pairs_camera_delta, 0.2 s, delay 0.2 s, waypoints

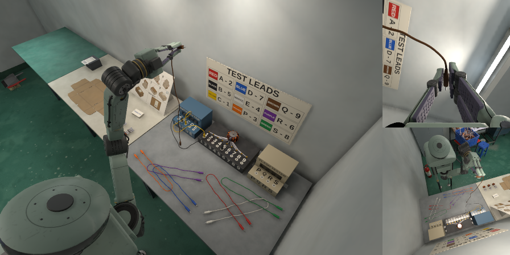R -58 -283 740, 69 -58 44, -29 -77 -56, 10. Base. Camera 1122, -4 -64 -77

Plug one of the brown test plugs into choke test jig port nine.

position x=-30 y=+7 z=+9 grip=-10 | base forward=+0 left=+0 turn_left=+0.0
